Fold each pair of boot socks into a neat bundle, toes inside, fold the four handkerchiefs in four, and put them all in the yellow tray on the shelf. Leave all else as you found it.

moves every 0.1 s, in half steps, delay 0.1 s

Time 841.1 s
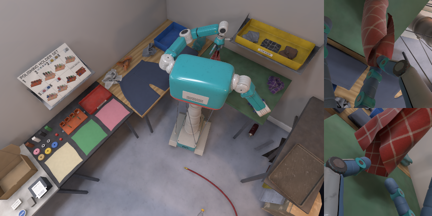C563 R627851506430513570571500571030t500478623i596500608m500522623r404500608e669820400 L599790531500600500561500421000t500507625i575500622m500499626r417500619e533763543

R502498504 L497494499502474499500e494474505
R500498504 L499496498502474499500e489474505
R498500505 L500496500499474498500e491474504
L500498500500474500500e495476503
R502500504499500498500 L500498500500474500500e490470503
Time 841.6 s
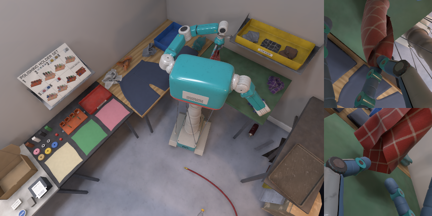C563 R627851508430513570571500571030t500478623i596500608m500522623r404500608e669821401 L599790531500600500579500439000t500507625i575500622m500499626r417500619e531756544

R502498504 L499496498500472500500e492468502
R499500503 L497498499500472500500e496470500
R500498504 L500494500502474499500e491472500
R500500504 L499496498500474500500
R500498504 L499496498500474500500
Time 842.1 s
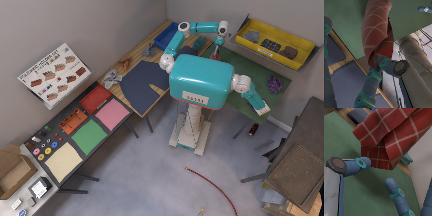C563 R627852509430514570571500571030t500478623i596500608m500522623r404500608e670821403 L599789531500600500592500461000t500507625i575500622m500499626r417500619e529748544

R499498503 L500498500500474500500
R499500503 L500498500500474500500
R500500504 L499496498500474500500
R500500504 L499496498502474499500
R500500504 L499496498502474499500
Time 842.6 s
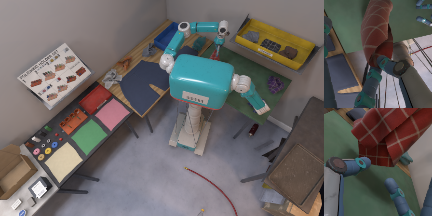C563 R627852510430514570571500571030t500478623i596500608m500522623r404500608e670822404 L599789531500600500599500484000t500507625i575500622m500499626r417500619e529747544

R498498505 L499498498500474500500
R498498505 L499498498500472500500
L499496498500472500500
R499500503 L499496498500474500500
R500500504 L499496498500474500500
